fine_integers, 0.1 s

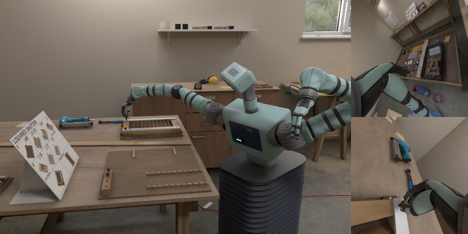R 348 -861 887, 0 0 -100, 25 -97 0, 12, tips 13 28 105, 20 53 105, 5 52 106. L 343 372 1103, 0 0 -100, -94 -34 0, 81, tips 13 10 103, 18 -89 104, 3 -90 105. Base. Camera 1281 889 1441, -59 -76 -28, -79 61 0
34832,-86141,88696,-31144,-4031,50,1191,1277,2783,10532,2046,5268,10503,502,5199,10560,34285,37162,110259,25674,-18037,5,8060,1273,1033,10331,1781,-8905,10425,342,-8955,10524,0,0,0

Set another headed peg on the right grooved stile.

34783,-86115,89502,-31145,-4034,32,1469,1278,2641,10532,2045,5433,10505,501,5353,10567,34229,37250,110243,25668,-18032,22,8060,1270,1032,10331,1782,-8906,10425,341,-8955,10524,-6,-5,1
